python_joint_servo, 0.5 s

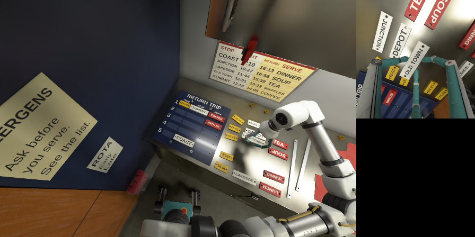R joints 119 73 -90 100 -82 106 50, 503 -376 59, 0 0 -100, -93 37 0, 39, tips 0 -29 199, 21 13 199, -20 14 199. Torso joints 201. Base. Camera 213 -5 820, 45 5 -89, 10 -99 -1
arm.servo_j([2.080, 1.276, -1.564, 1.745, -1.431, 1.848, 0.872])
arm.gripper.move(0.039)
arm.move_thumb(0.000, -0.029, 0.199)
arm.move_index(0.021, 0.013, 0.199)
arm.move_middle(-0.020, 0.014, 0.199)
torso.move(0.201)
base.move(0.000, 0.000, 0.000)

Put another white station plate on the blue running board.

arm.servo_j([2.078, 0.908, -1.588, 1.645, -1.369, 1.781, 1.128])
arm.gripper.move(0.025)
arm.move_thumb(0.000, -0.021, 0.197)
arm.move_index(0.019, 0.006, 0.198)
arm.move_middle(-0.017, 0.007, 0.198)
